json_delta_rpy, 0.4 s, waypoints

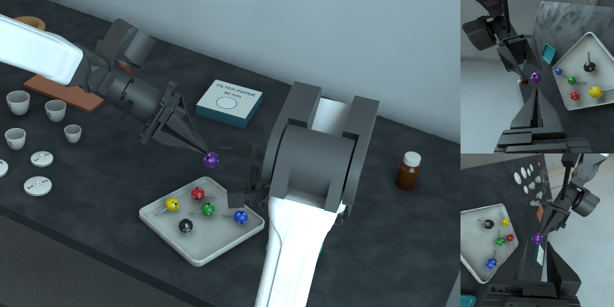R 475 -117 133, 45 84 -30, 41 10 90, 38. L 499 -72 129, 14 -89 -44, -36 37 -86, 3. Camera -386 -380 852, 76 22 -61, 34 -94 8

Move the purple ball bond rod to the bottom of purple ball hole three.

{"right": {"position": {"x": 4.6, "y": 15.3, "z": -3.5}, "rotation": {"roll": 0.3, "pitch": 0.8, "yaw": -0.2}}, "left": {"grip": 0.00}}
